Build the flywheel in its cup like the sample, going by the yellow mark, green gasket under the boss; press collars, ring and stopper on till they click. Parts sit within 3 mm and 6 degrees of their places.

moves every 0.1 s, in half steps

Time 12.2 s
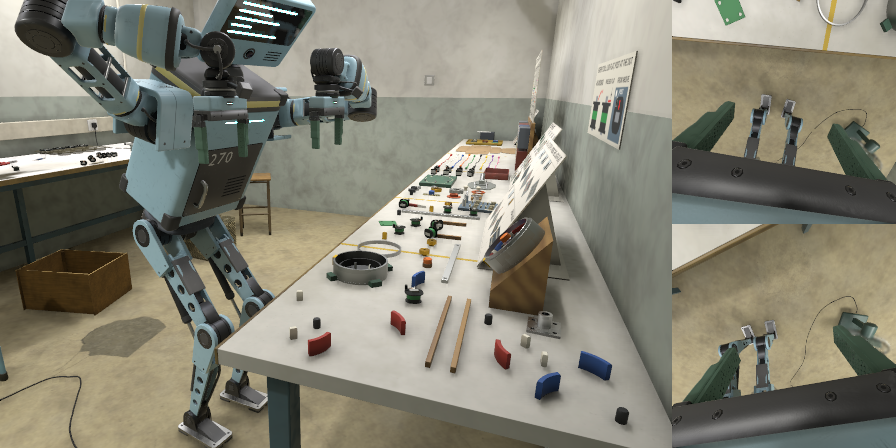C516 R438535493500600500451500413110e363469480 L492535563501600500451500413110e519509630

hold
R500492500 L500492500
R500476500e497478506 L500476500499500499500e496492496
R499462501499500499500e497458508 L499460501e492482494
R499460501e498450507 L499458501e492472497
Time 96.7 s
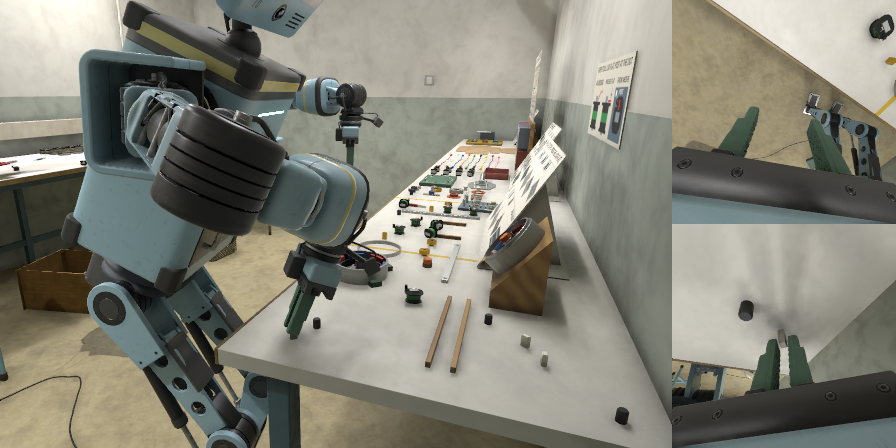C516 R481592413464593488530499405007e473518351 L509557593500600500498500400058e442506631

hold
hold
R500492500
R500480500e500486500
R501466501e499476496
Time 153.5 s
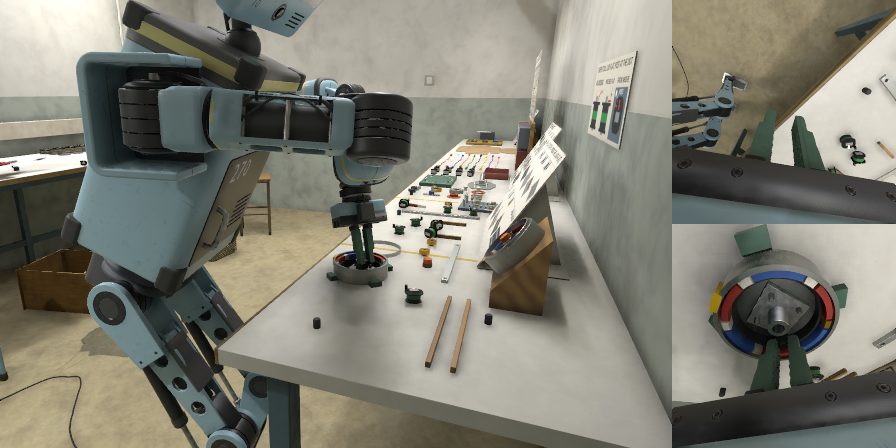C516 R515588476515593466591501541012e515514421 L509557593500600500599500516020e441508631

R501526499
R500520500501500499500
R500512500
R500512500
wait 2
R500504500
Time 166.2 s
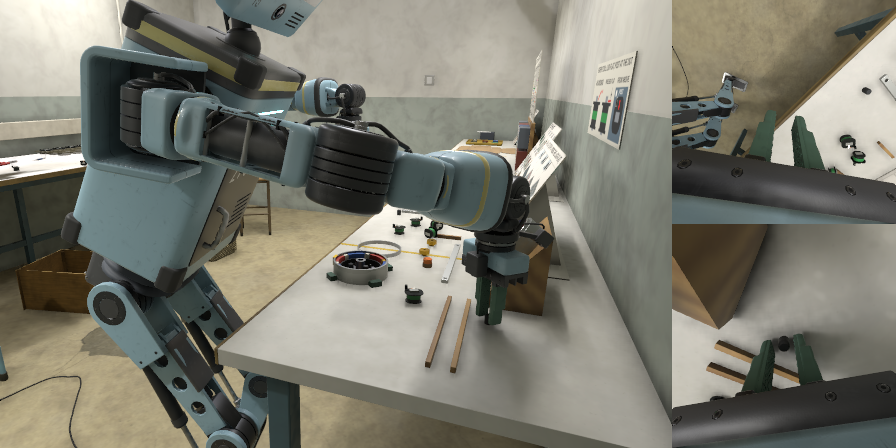C516 R565594428501600500535500406024e504522383 L509557593500600500599500516020e441508631

hold
R500500500500500500476
hold
hold
hold
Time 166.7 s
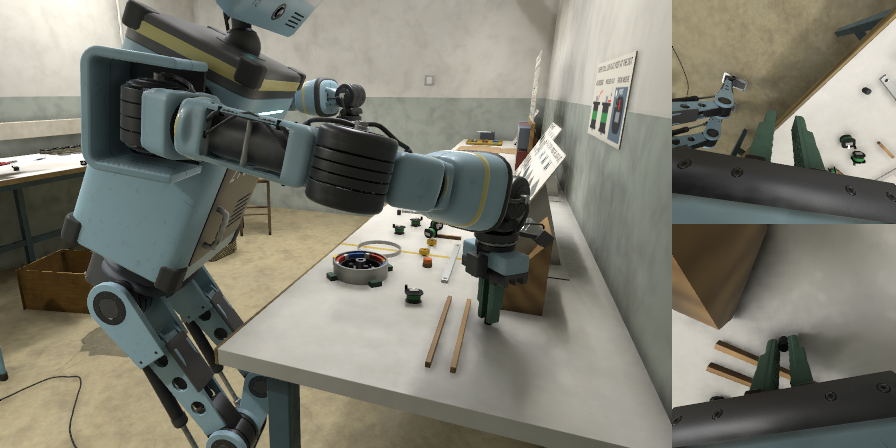C516 R565594428501600500535500406012e504522383 L509557593500600500599500516020e441508631

R500494500
R500480500
R500464500
R499454501e504472496
R491446511
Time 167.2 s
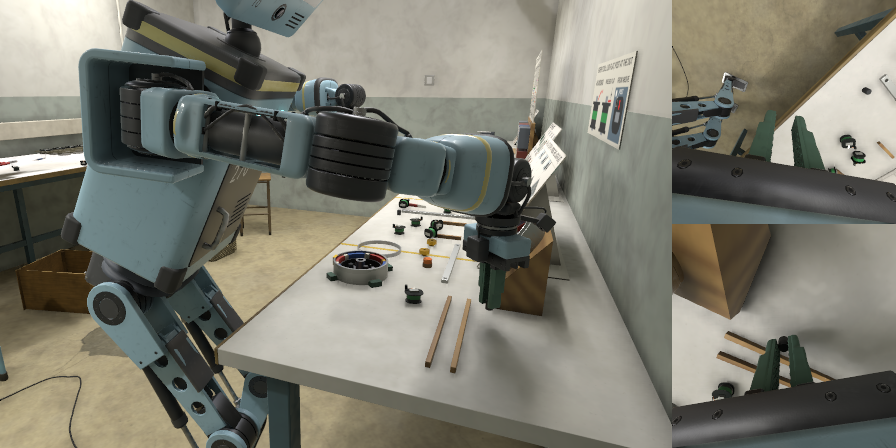C516 R565586428501600500535500406012e504518382 L509557593500600500599500516020e441508631

R479440527
R462450548500498503500
R446472568
R435488580500498500500e508490512
R432496583500498500500e510492518
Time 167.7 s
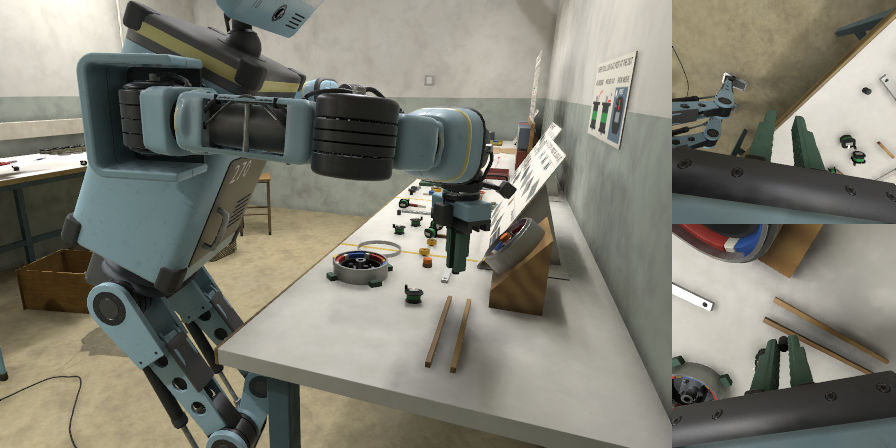C516 R551577444501600500537499407012e505513382 L509557593500600500599500516020e441508631

R432500580501496501500e513498523
R434500582
R434500582501498501500
R432500583500498503500
R434500582499496501500
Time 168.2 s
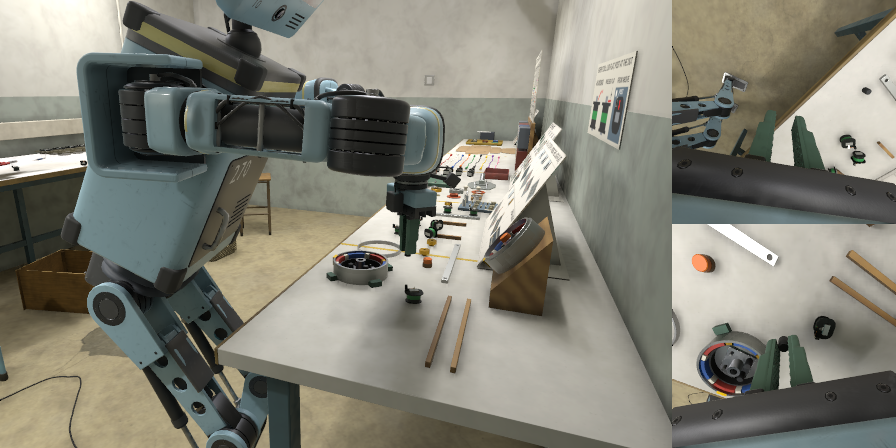C516 R533576466500600500539500408012e509513391 L509557593500600500599500516020e441508631

R434502582e521500559
R435510577501498501500e518504559
R440524571501498501500
R453534553
R477534529
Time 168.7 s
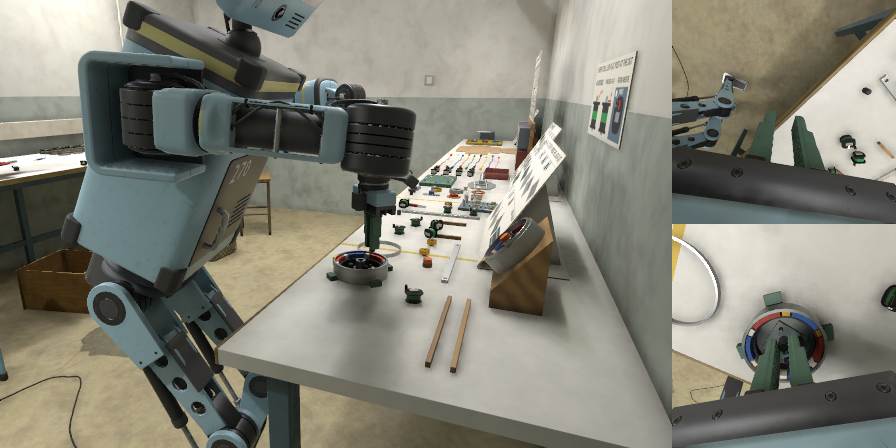C516 R517582484499600499541500409012e514517407 L509557593500600500599500516020e441508631

R494526508
hold
hold
R500500500
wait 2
R501504499500500497500
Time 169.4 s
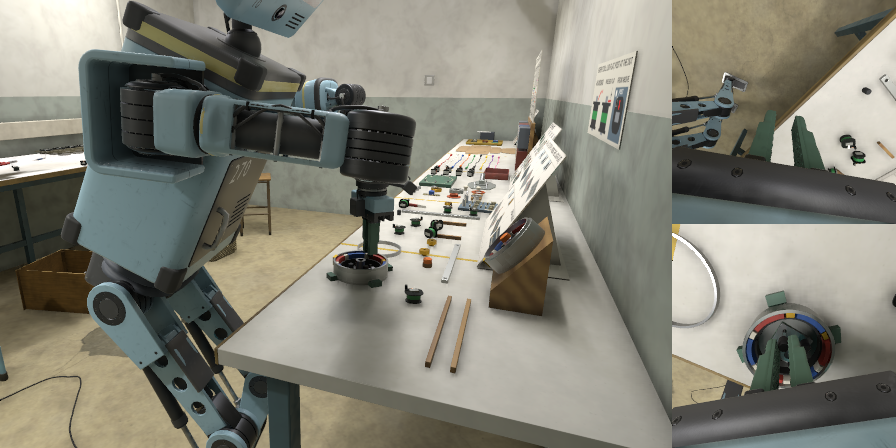C516 R517584485499600500541500409012e514519408 L509557593500600500599500516020e441508631

R501512499
R499522499
R499528499
R500528500
R501522501
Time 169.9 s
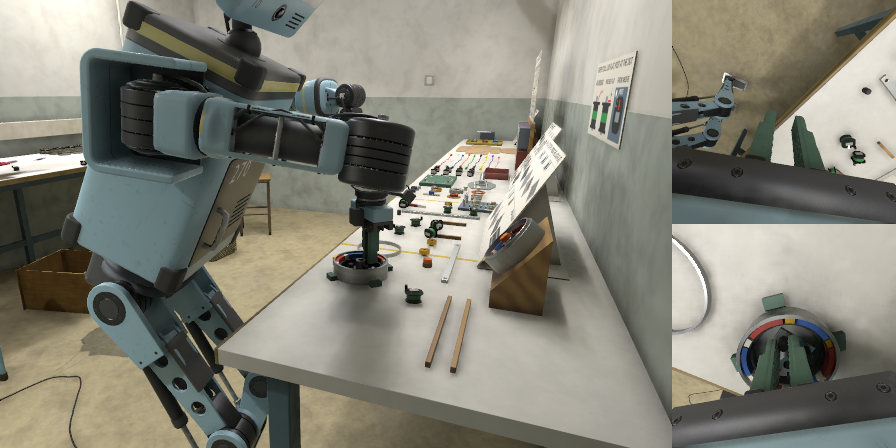C516 R517590484501600500541500409012e513522408 L509557593500600500599500516020e441508631

R500516500
R500512500
hold
hold
R500504500
R500498500
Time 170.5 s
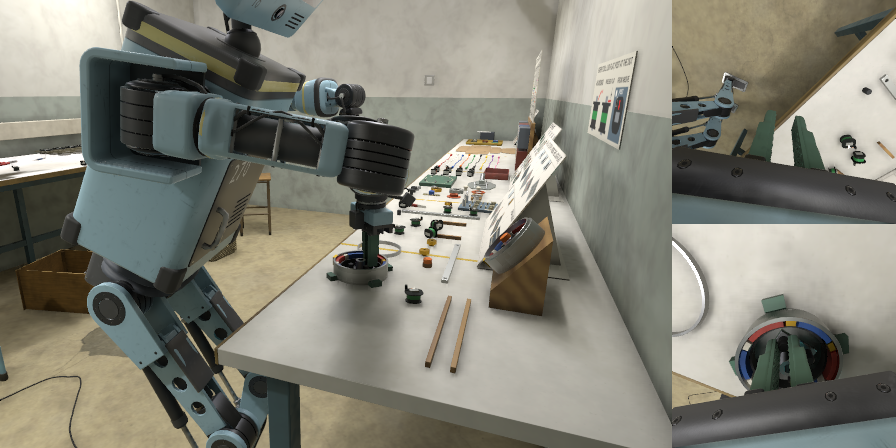C516 R517591485501600500541500409012e513523408 L509557593500600500599500516020e441508631

hold
hold
R500498500500498497515 L500500500500500500503
R500498500499498499512
R500498500500500500500
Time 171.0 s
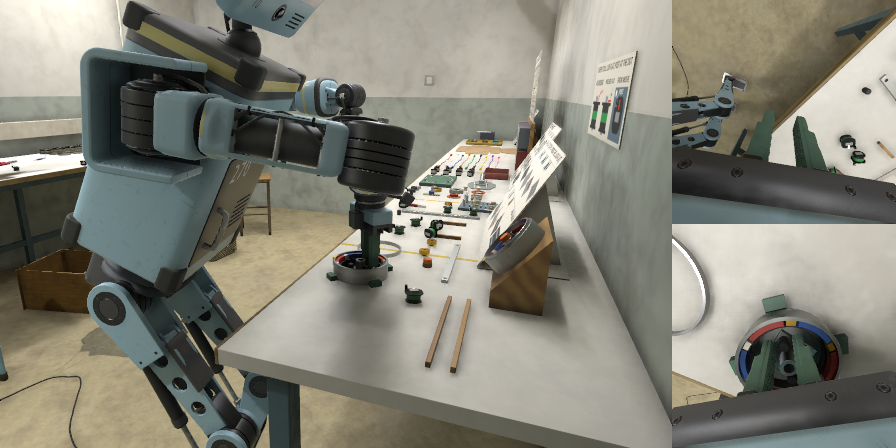C516 R517591484502600500541499409024e513523408 L509557593500600500599500516023e442508631

hold
R500498500 L501502501
R500486500e501486501 L512508505
R500474497e502480496 L531518510
R496468487e499478484 L556534517
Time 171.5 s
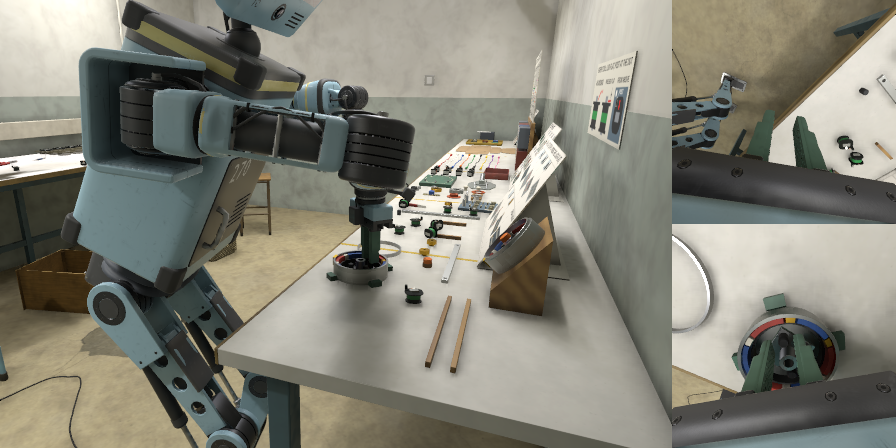C516 R517588484502600500541499409024e513520408 L512559594500600500599500516023e444508631

R492468467500500503500e496478469 L575550524
R485470441498500504500 L585556528501500499500
R476474417 L589558530
R472474404498502504500 L585560528
R471474402 L577562525
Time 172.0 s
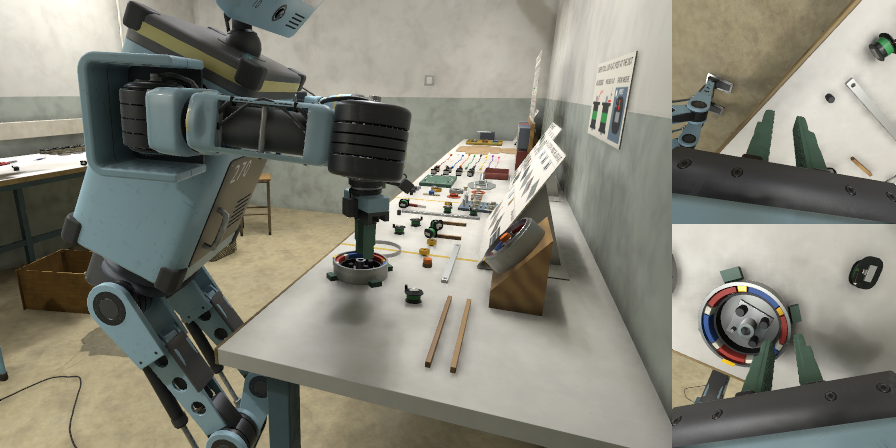C516 R513580467499600499541499409024e508515390 L534574602499600500599501516023e463510631

R471474405498500504500 L551552518
R472472404498500504500e445474412 L528538510
R471474402498500504500 L510520505
R471476402498500504500
R471480402498500504500
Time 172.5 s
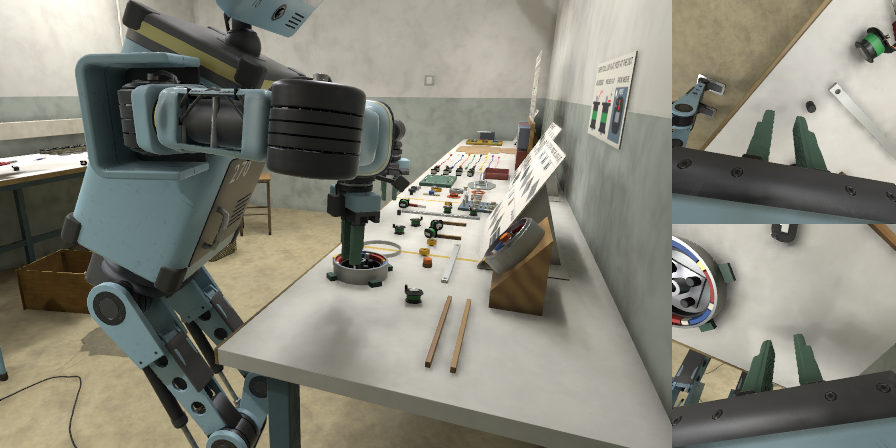C516 R505573440497600498541500409024e492510365 L542583604500600500599500516023e470511629

R474482402498502504500
R474482400497502506500
R474482400497500506500e401488441
R472482401e395488449
R471482402498500504500
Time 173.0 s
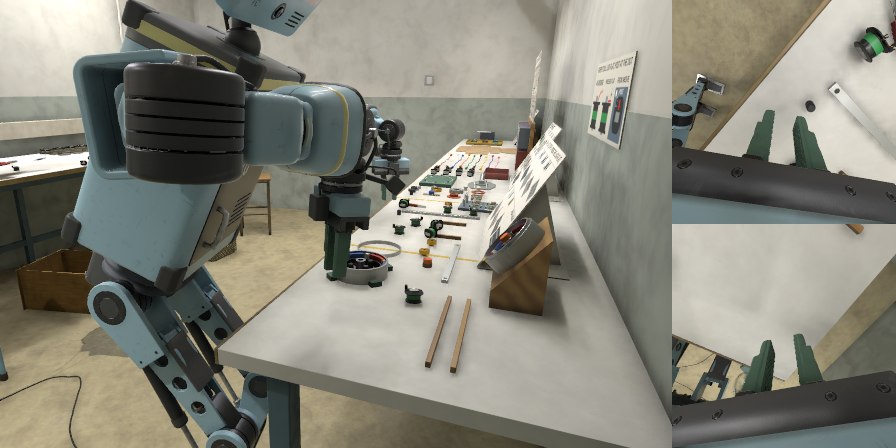C516 R499568415493600497541500409024e464507347 L542582604500600500599500516023e470511629

R469482404
R469478404
R464478406499500499500
R459478410500500497500
R455480411502500496500
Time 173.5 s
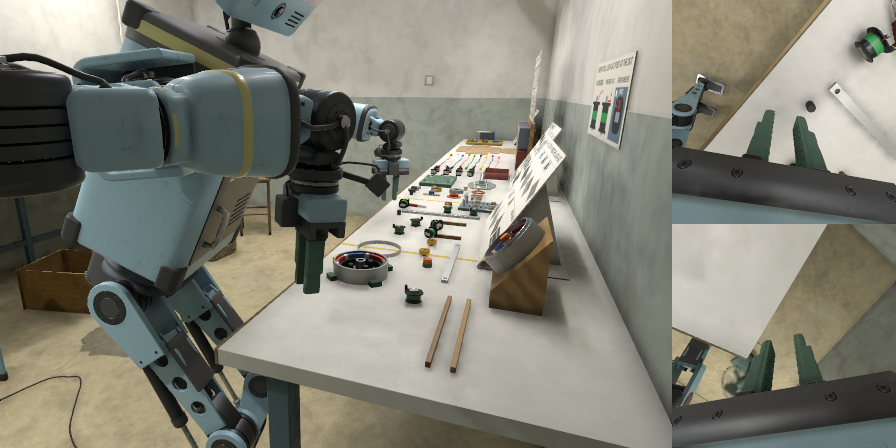C516 R489562386493600497541500409024e432509340 L542582604500600500599500516023e470511629

R452480414502500493500e376518512
R450482418503500492500e381524521
R453484427503498492500e395526524
R465488446502498493500
R479494465
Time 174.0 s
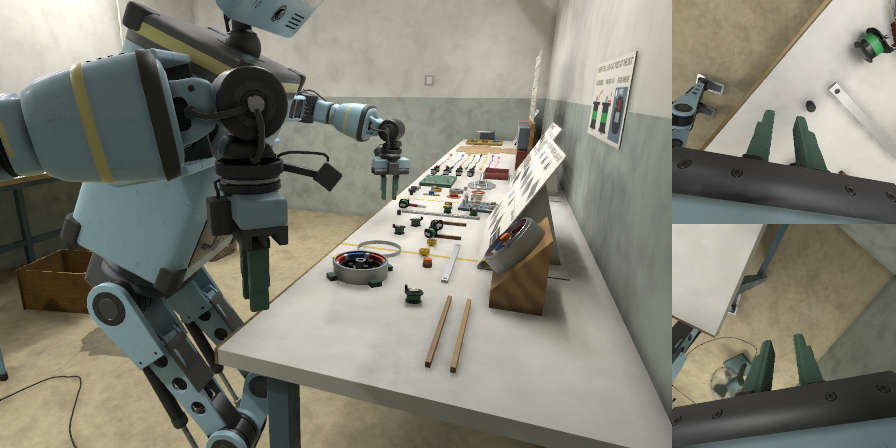C516 R476557366500600500541500409024e402514345 L542582604500600500599500516023e470512629

R492496483499500499500
R497498494
hold
hold
L511502503
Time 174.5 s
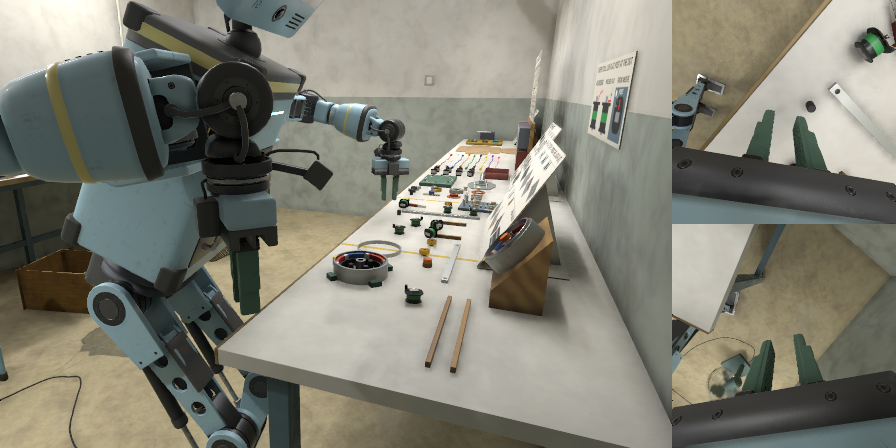C516 R475557363501600500541499409024e400514346 L542582604500600500599500516023e470512629

L524508508500498500500
L539518513500496500500
L549528518501496499500
L533538513
L511542503500498500500
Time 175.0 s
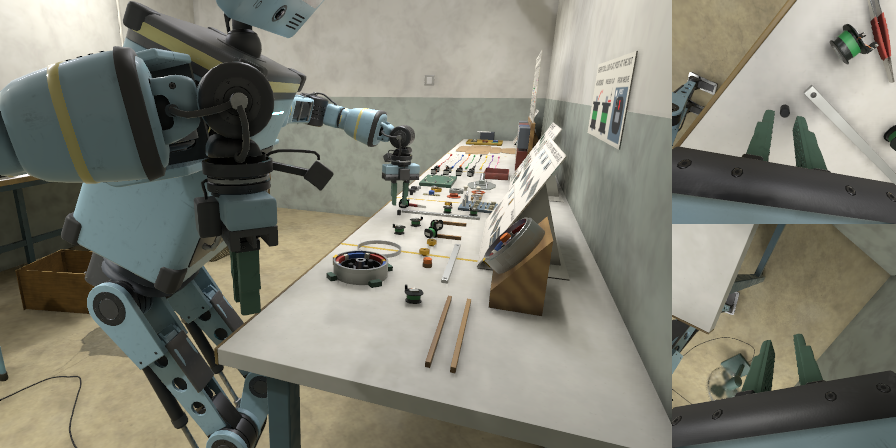C516 R475557363501600499541499409024e400514346 L551588607500600500598500518023e478514627

L500534500
L499522501
L500510500
hold
hold
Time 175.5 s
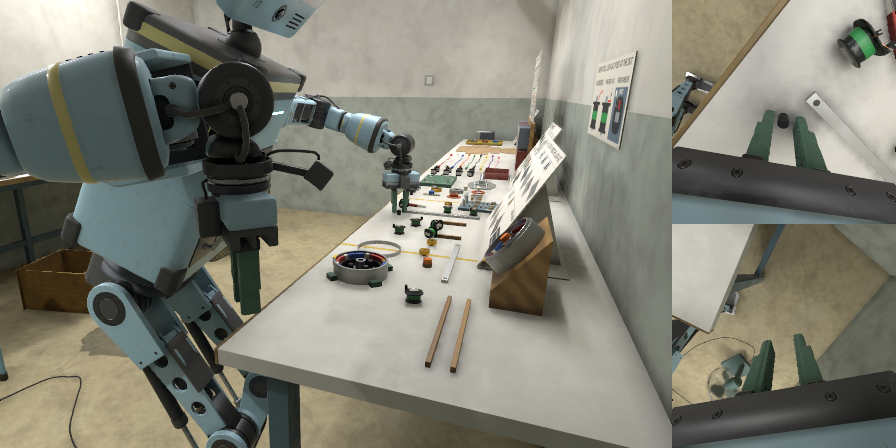C516 R475557363501600499541499409024e400514346 L551594607500600500598500519023e480515626

hold
L499500501500500500476
hold
L500500500
hold
L500492500
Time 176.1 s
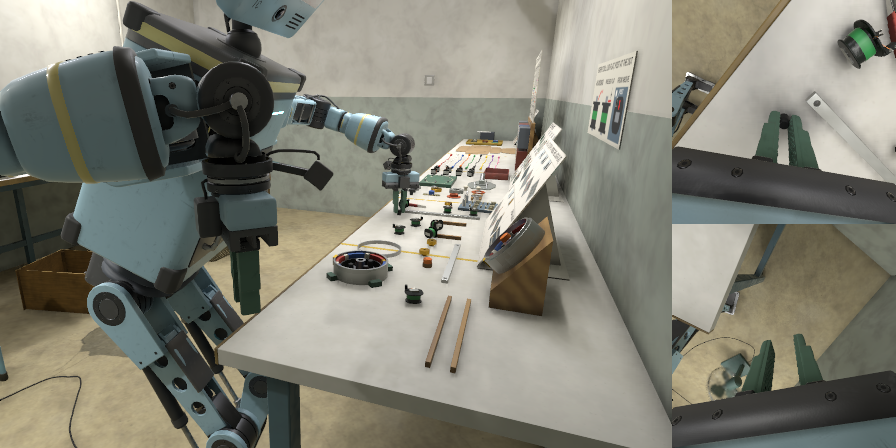C516 R475557363501600499541499409024e400514346 L551594607500600500598500519012e480515626

L500478500
L501462499
L501452499
L497444484
L487442458500498500500
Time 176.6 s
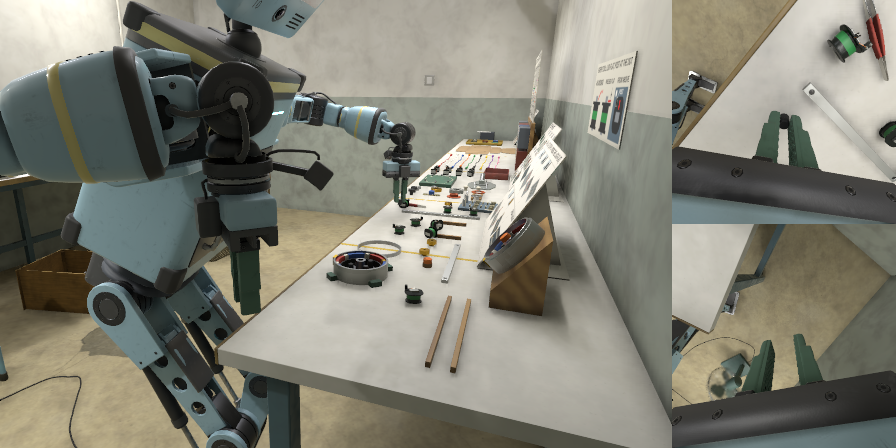C516 R475557363501600499541499409024e400514346 L551583606500600500598500519012e477513627

L478452431500496500500
L469472409501496501500
L465490399500496503500e516496497
L464498395499494501500e525496491
L467500395497494500500
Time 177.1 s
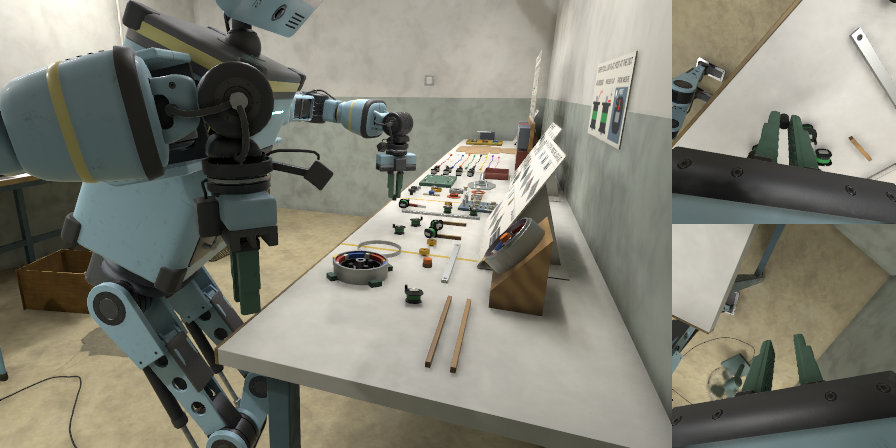C516 R475557363501600499541499409024e400514346 L543576582500600501597500523012e480512626

L464502395499494501500
L464500395499494501500
L464500395500494500500
L464500398500494500500
L463500396499494501500e567506458
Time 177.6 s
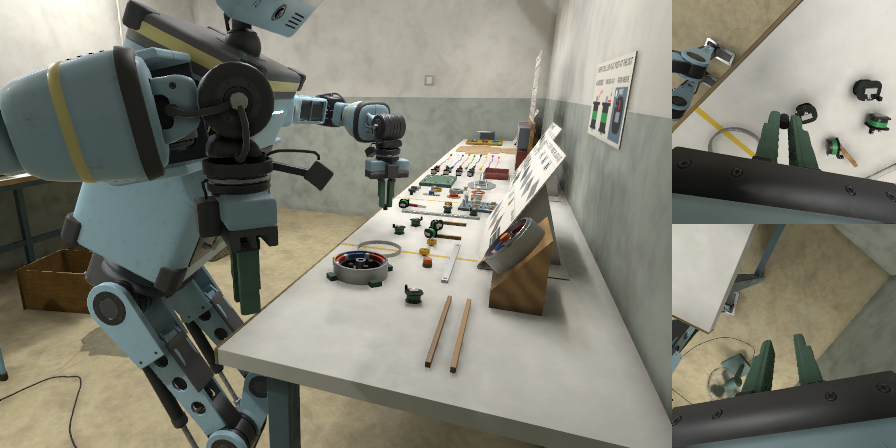C516 R475557363501600499541499409024e400514346 L533576553500600501596499528012e494515619

L466500396499492501500e573506447
L466500396500492500500e577510439
L464500395500494500500e579514426
L466500396500494500500e576514417
L466500396499494501500e571514409
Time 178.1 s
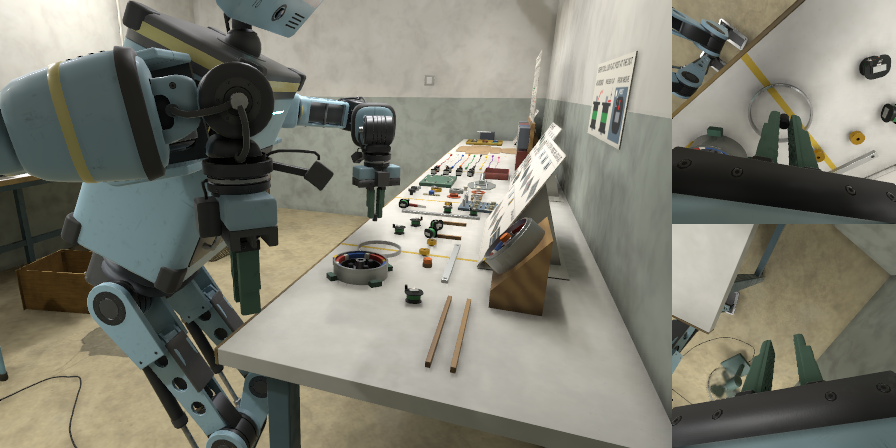C516 R475557363501600499541499409024e400514346 L523576524500600501594499535012e515518601

L464500398499494501500e564514401
L463500396500494500500e559516393
L466500396500494500500e551512389
L467508401e538514390
L469522406499496501500e526522398
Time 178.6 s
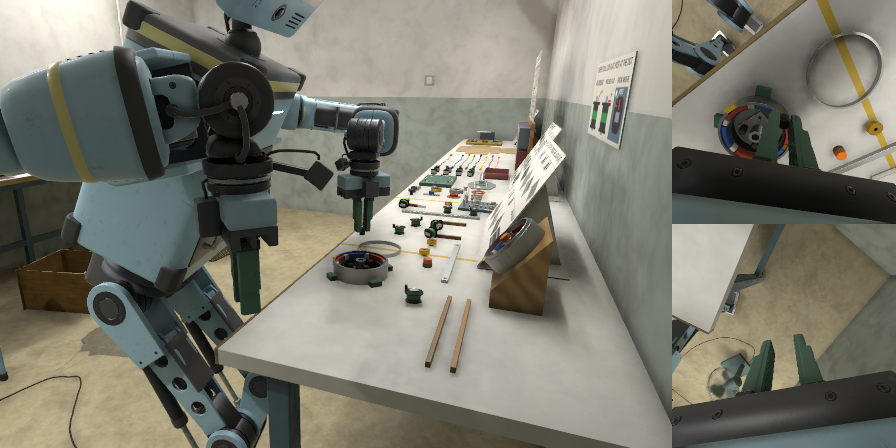C516 R475557363501600499541499409024e400514346 L514577496500600501592500539012e530521571

L475534431
L486538464499498499500
L496526490
L500514500
hold
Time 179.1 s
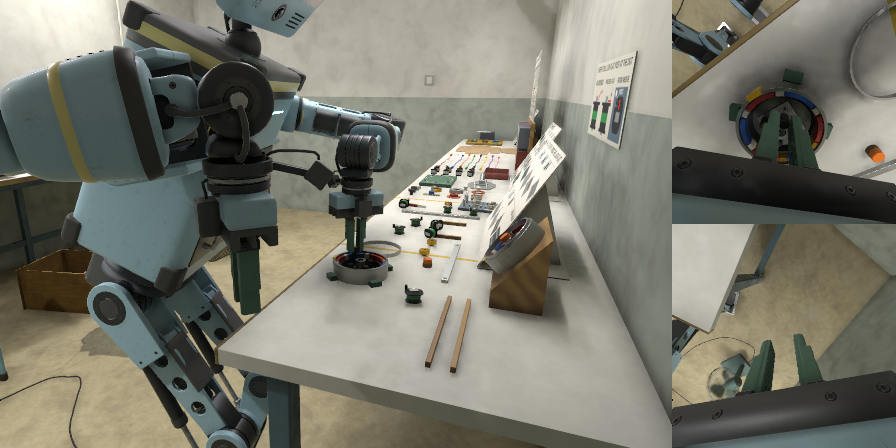C516 R475557364501600499541499409024e400514346 L510584486500600500591500541012e532527561

hold
hold
L501502501
L503506500
L503516500
L500524500
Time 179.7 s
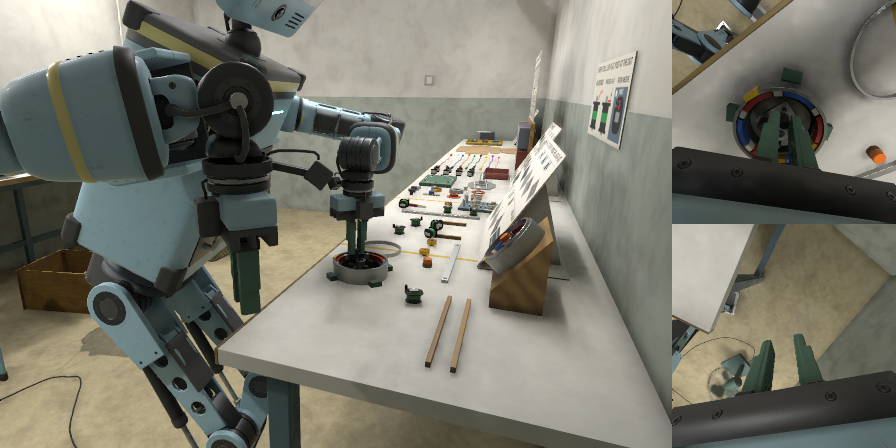C516 R475557363501600499541499409024e400514346 L511586486500600500591500541012e531528561

L500528500
L500526500
L500518500
L500512500
hold
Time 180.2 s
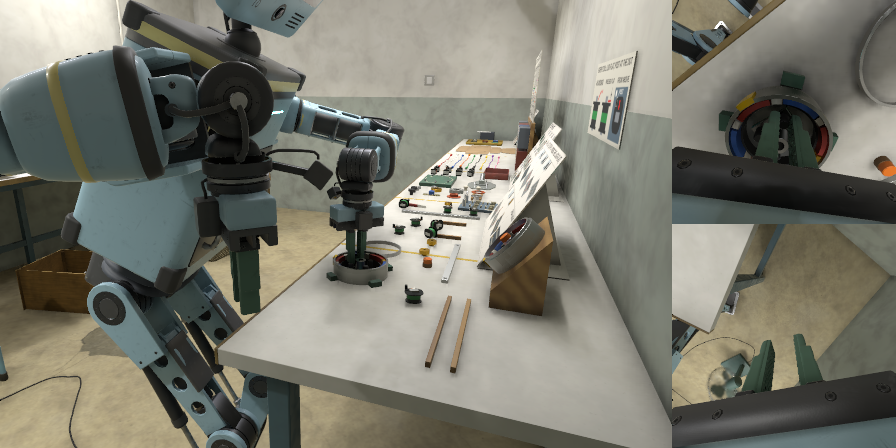C516 R475557364501600499541499409024e400514346 L511591487500600500591500541012e531531561

hold
L500502500
L500496500
hold
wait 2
L500496500500500500514
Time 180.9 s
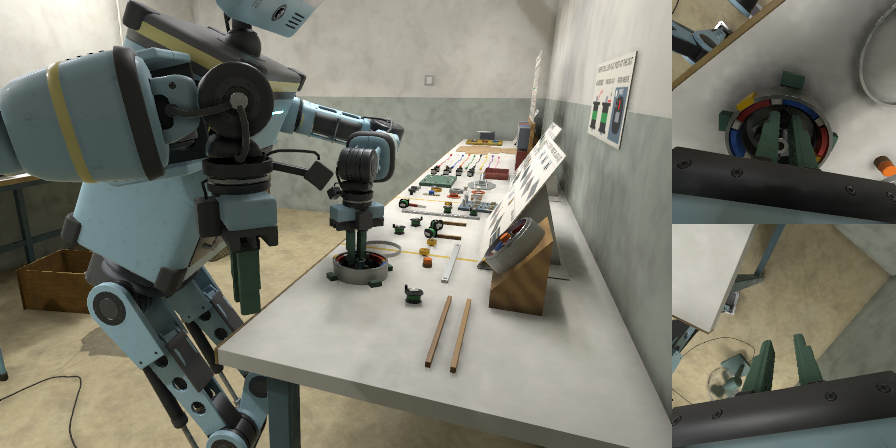C516 R475557363501600499541499409024e400514346 L511591487500600500591500541012e531531561

L500496500500500500512
hold
hold
L500492500
L500478500
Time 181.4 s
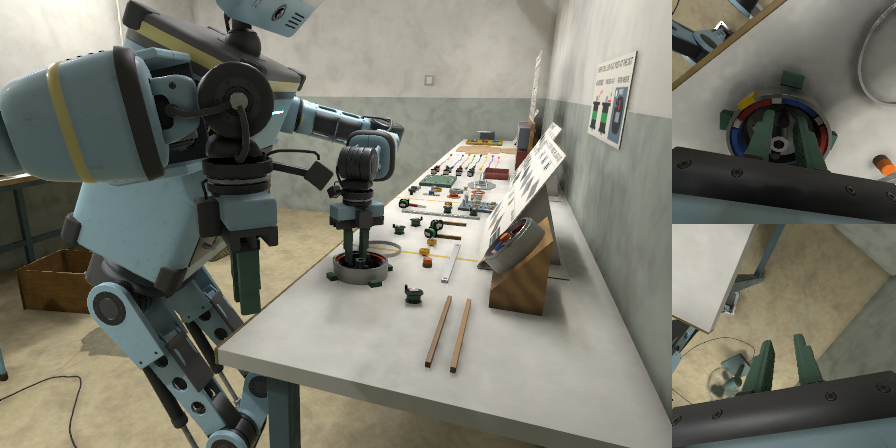C516 R475557363501600499541499409024e400514346 L511590487500600500591500541024e531530561

L503464503500498500500
L507452510500496500500
L517454533500488500500
L531468564500476500500
L541482587500466500500e475478598
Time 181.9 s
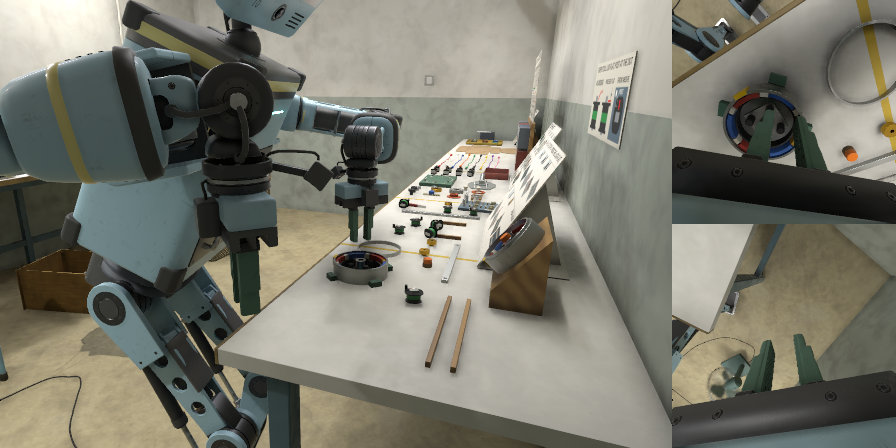C516 R475557363501600500541499409024e400514346 L515579494501600500587500550024e530524570

L545492594501462501500e466480603
L544504590501462501500
L542516586500464500500
L532524568500474500500
L519528539500484500500
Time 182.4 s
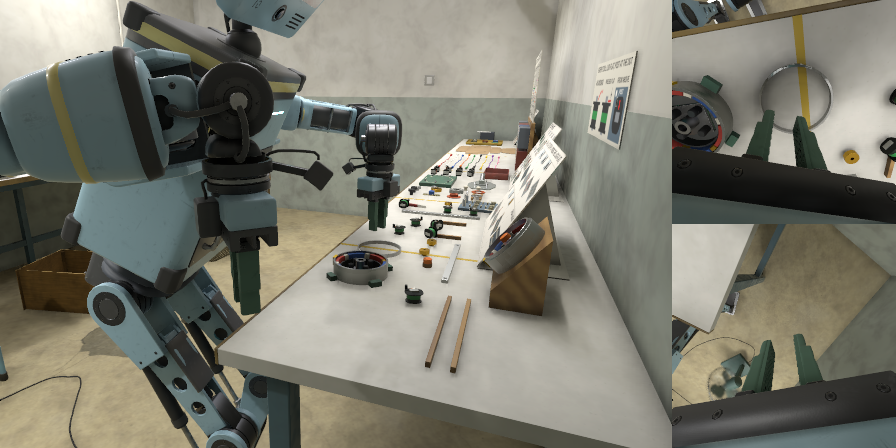C516 R475557364501600499541499409024e400514346 L526581518500600499566501575024e519522595

L509524516
L504510504501498499500
L500502500
hold
hold
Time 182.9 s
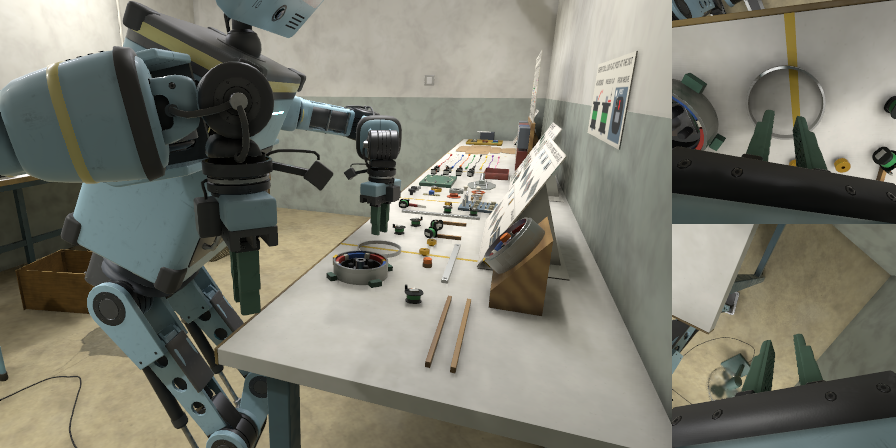C516 R475557363501600499541499409024e400514346 L527584520500600500563500577024e517524596

L500512503500500500540
L501526504500500500540
L501540501501500501540
L501546501500500500534
L500540500
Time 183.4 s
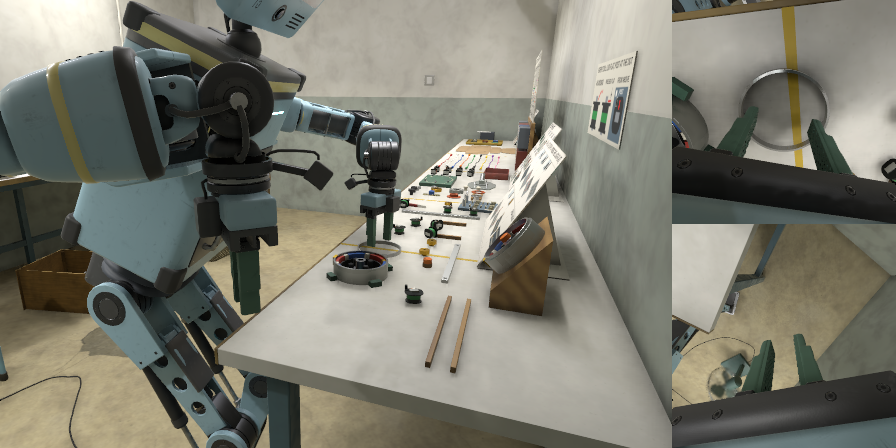C516 R475557363501600499541499409024e400514346 L527592520500600500564500577066e517527596

L500524500e499504499
L500510500500500500500
hold
hold
L500500500
